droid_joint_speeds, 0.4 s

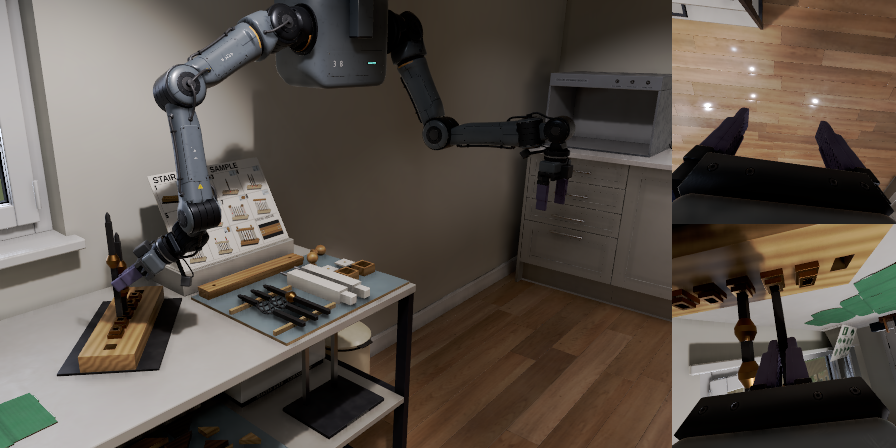R joints 18 70 -89 71 -61 -44 -127, 30 -716 160, -48 -68 -56, 82 -57 0, 12. L joints 22 4 8 80 2 -102 -11, 550 331 276, 0 0 -100, 0 100 0, 94. Torso joints 699. Camera 1301 -1176 698, -71 64 -30, 67 74 0

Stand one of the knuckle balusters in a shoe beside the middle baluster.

[-0.03, -0.16, -0.02, -0.23, 0.11, 0.04, -0.08, 1.00, 0.00, 0.00, 0.00, 0.00, 0.00, 0.00, 0.00, 0.00, 0.000]
